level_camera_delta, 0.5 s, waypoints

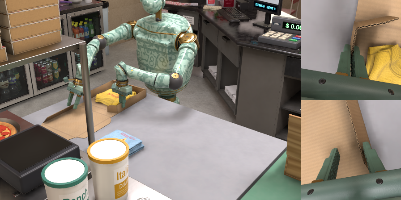R -448 913 1852, -32 88 -34, -76 -2 65, 44. L -169 923 1868, -3 100 -6, -77 1 64, 4. Base. Camera 1810, -1 43 90, 100 1 0

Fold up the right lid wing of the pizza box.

R508515495500500499499 L498500500500501500501 B500500500
